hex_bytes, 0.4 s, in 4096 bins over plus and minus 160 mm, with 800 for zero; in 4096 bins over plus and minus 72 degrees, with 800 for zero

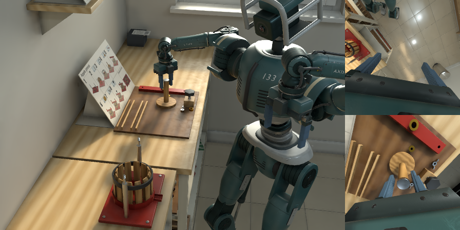R -20 1035 1981, 2 100 2, 81 -3 59, 44. L 310 678 1023, 0 100 0, 59 0 -81, 110. Base. Camera 1158, 1 52 85, 100 -1 0

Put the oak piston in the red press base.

80180085A80C802800FFF800800800800800800000800800800
